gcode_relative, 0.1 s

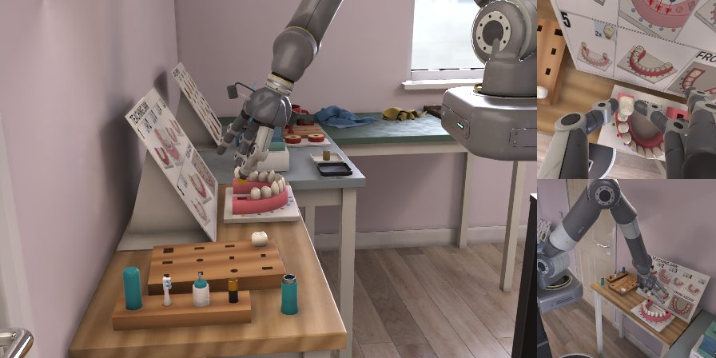R 561 -138 122, 42 12 -90, 35 -94 4, 25, tips 0 -25 176, 30 102 173, 0 23 178, -30 102 173. Base. Camera 410 1018 435, 8 -96 -28, -100 -8 -2

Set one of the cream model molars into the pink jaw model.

G91 G1 X-0.2 Y0.0 Z-2.4 A0.0 B0.0 C0.0 S9.5
M100 (middle) 0.0 0.9 0.8
